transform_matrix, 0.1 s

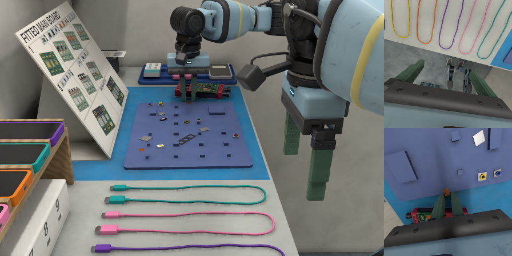R 540 -389 16, -1 -1 -100, 100 0 -1, 16. L 404 226 142, 0 0 -100, 0 -100 0, 110. Base. Camera 572 722 426, -3 -91 -41, -100 4 0
right matrix: -0.005 1.000 -0.009 0.540 1.000 0.005 -0.005 -0.389 -0.005 -0.009 -1.000 0.016; gripper: 0.016
left matrix: 1.000 0.000 0.000 0.404 0.000 -1.000 -0.001 0.226 0.000 0.001 -1.000 0.142; gripper: 0.110
base: 0.000 0.000 0.000

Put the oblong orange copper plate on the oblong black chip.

right matrix: -0.008 1.000 -0.008 0.540 1.000 0.008 -0.005 -0.389 -0.005 -0.008 -1.000 0.016
